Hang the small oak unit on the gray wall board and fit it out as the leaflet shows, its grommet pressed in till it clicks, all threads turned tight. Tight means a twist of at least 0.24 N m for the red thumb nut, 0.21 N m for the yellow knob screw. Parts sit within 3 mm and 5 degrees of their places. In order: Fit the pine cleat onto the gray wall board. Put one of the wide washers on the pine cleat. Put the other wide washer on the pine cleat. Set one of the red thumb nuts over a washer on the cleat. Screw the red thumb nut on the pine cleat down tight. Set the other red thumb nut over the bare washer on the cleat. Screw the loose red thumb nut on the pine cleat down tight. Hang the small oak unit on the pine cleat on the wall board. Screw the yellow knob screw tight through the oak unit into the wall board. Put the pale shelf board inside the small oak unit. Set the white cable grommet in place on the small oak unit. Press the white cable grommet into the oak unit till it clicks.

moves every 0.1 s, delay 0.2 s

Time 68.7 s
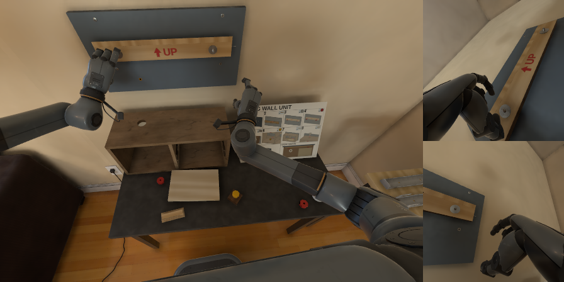C552 R530603383490543590546422542035t517512624i527582625m506544574r487540567e594603275 L416574395492501600450587495025t517482607i527425609m506456574r487460567e382556272 E491552

R535535473484501499500i500497500e529485472
R535535473484501499500t500501500e526483472
R535534473484501499500t500498500e524481473
R535534472484501499500t500503499i500495499r500500499e522479475
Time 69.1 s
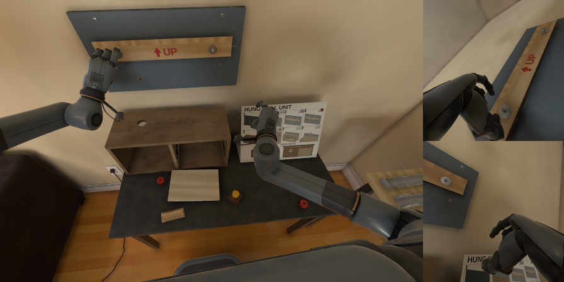C552 R545620371491564576545434560030t517514624i526577625m506544574r487540567e607597261 L416574395492501600450586495025t517482607i527425609m506456574r487460567e382556272 E491552

R535535471484501499500t500502500i500500499r500499500e520477476
R535534472484501499500i500501500r500500501e518475479
R536534471484502499500r500500501e516474482
R535534470485502499500e514474485
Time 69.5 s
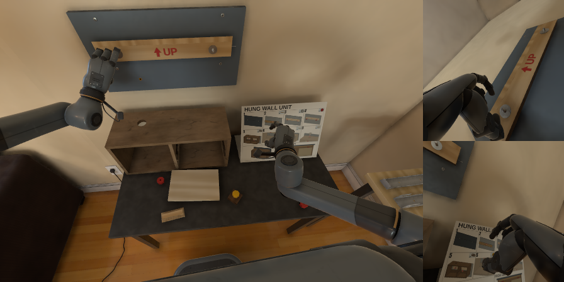C552 R561636358492580559545450574028t517515624i526576625m506544574r487540567e616587251 L416574395492501600450586495025t517482607i527425609m506456574r487460567e382556272 E491552

R534534470485501499500
R535533470485501499500
R535533470485502499500
R534533469485502498500
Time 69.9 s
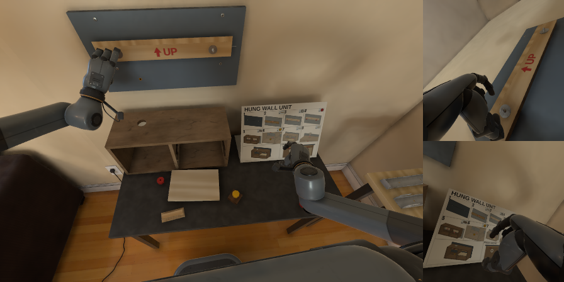C552 R576651344494592539546467583029t517515624i526577625m506544574r487540567e621575244 L416574395492501600450587495025t517482607i527425609m506456574r487460567e382556272 E491552

R534533468485501498500e505480498
R534533468486501498500e504483500
R535533468486501498500
R535533468486501498500
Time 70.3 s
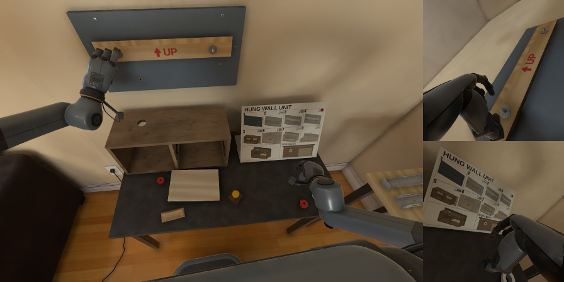C552 R591667329497598519547485587029t517515624i526577625m506544574r487540567e623568242 L416574395491501600450587495025t517482607i527425609m506456574r487460567e382556272 E491552

R529534473488501498500
R520536481492501498500
R510529490496501499500
R503514497
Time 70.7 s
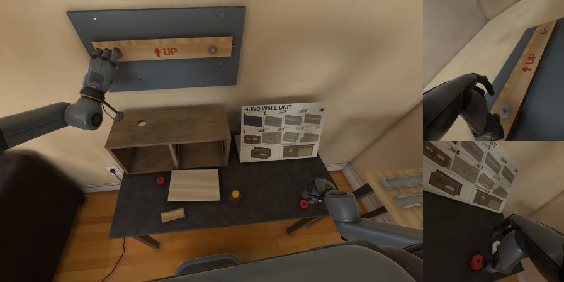C552 R604682317500600502548499588029t517515624i526577625m506544574r487540567e623569241 L416574395491501600450586495025t517482607i527425609m506456574r487460567e382556272 E491552

R500503500
hold
hold
hold
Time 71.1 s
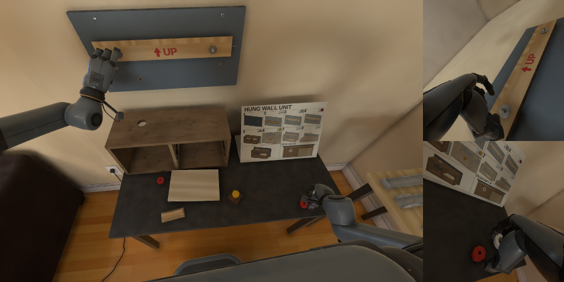C552 R605686316500600500549500587029t517515624i526577625m506544574r487540567e622573240 L416574395491501600450587495025t517482607i527425609m506456574r487460567e382556272 E491552

hold
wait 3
R499510499
R497520498501501499500e493520499
R496521498
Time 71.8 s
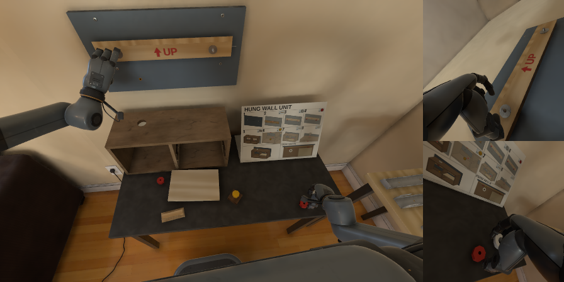C552 R604687316500600500549500587029t517515624i526577625m506544574r487540567e622574240 L416574395491501600450587495025t517482607i527425609m506456574r487460567e382556272 E491552

R498518499
R499516499
R499513500
R500507500
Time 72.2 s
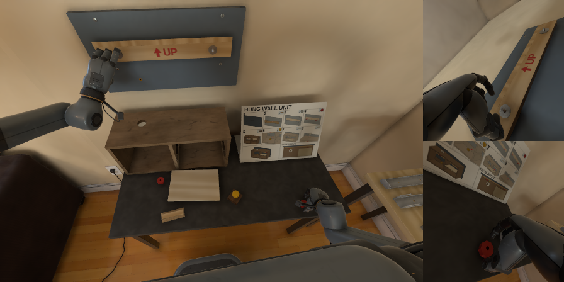C552 R603696316501600501549499587029t517515624i526577625m506544574r487540567e618583239 L416574395491501600450586495025t517482607i527425609m506456574r487460567e382556272 E491552

hold
hold
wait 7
R501501500
hold
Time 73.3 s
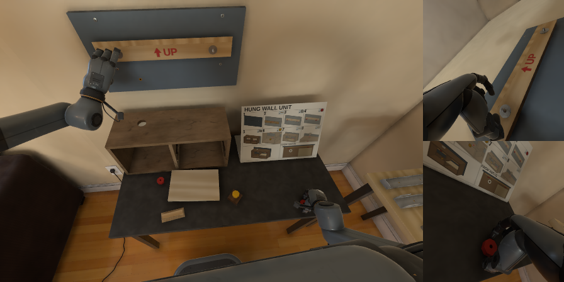C552 R603698316501600501549499587029t517515624i526577625m506544574r487540567e618584239 L416574395491501600450586495025t517482607i527425609m506456574r487460567e382556272 E491552

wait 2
Rt500506500i500494500
hold
Ri500494500
Rt500505500i500494500
